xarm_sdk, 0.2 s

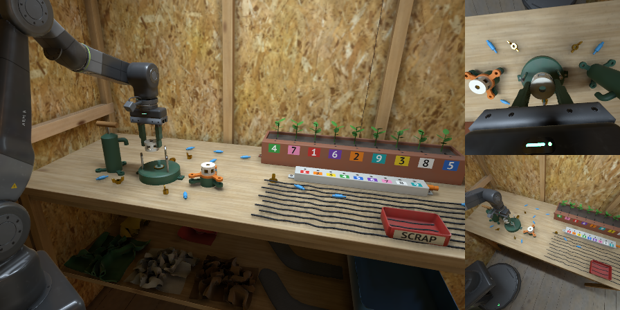R 549 155 999, 0 0 -100, -45 89 0, 46. Base. Camera 32 -677 1341, 69 62 -38, 67 -74 0
arm.set_servo_cartesian([549.0, 154.9, 998.7, 180.0, -0.1, -153.3])
arm.set_gripper_position(358)
base.move(0.0, 0.0, 0.0)

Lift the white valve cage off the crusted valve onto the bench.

arm.set_servo_cartesian([500.4, 136.5, 987.6, 179.9, -0.1, -153.3])
arm.set_gripper_position(260)
base.move(-0.1, 0.0, 0.0)
